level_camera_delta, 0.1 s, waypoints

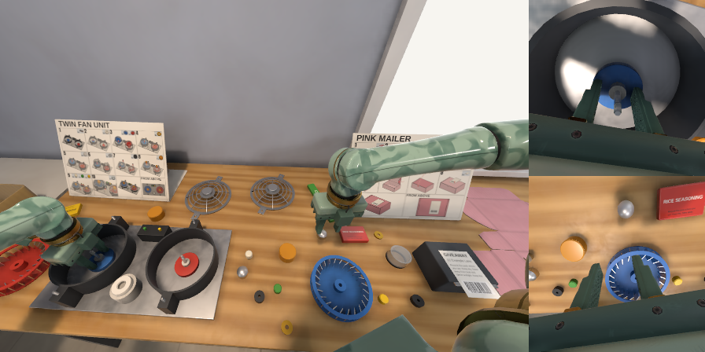R 171 443 280, -1 100 0, 99 1 10, 41. L -488 546 247, 1 100 0, 6 0 100, 40. Base. Camera 1384, 0 67 74, 100 0 0

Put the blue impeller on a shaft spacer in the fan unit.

R500500500 L500490500500499501500 B500500500
